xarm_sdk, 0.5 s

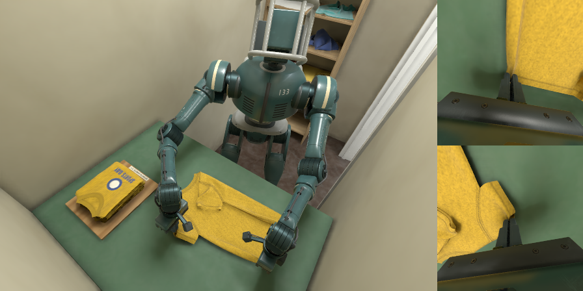R 605 -228 833, 7 -3 -100, 94 -33 7, 2. L 629 105 806, 5 -3 -100, -94 33 -6, 4. Base. Camera 896 -16 1633, -67 -14 -73, -24 97 3
right.set_servo_cartesian([605.0, -228.5, 833.4, 175.7, 0.1, 70.8])
right.set_gripper_position(16)
left.set_servo_cartesian([629.4, 104.7, 806.2, -176.6, -0.5, -109.2])
left.set_gripper_position(29)
base.move(0.0, 0.0, 0.0)

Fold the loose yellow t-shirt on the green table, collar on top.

right.set_servo_cartesian([567.4, -214.9, 880.1, 169.6, 0.3, 70.8])
right.set_gripper_position(0)
left.set_servo_cartesian([616.6, 109.1, 822.0, -172.2, -0.5, -109.3])
left.set_gripper_position(15)
base.move(0.1, 0.1, 0.0)
